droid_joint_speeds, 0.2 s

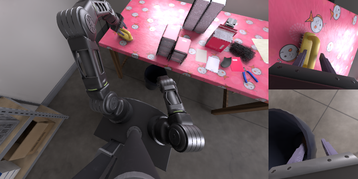R joints -19 112 -36 48 -1 15 78, 602 -98 291, 30 -14 -94, -70 -70 -12, 59. L joints 8 28 -17 81 18 37 40, 680 397 822, 56 -12 -82, 80 -17 57, 47. Torso joints 378. Camera 25 23 1360, 33 14 -93, 39 -92 0

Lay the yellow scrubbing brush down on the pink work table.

[0.00, 0.00, 0.00, 0.00, 0.00, 0.00, 0.00, 0.41, 0.00, 0.00, 0.00, 0.00, 0.00, 0.00, 0.00, 0.57, 0.000]
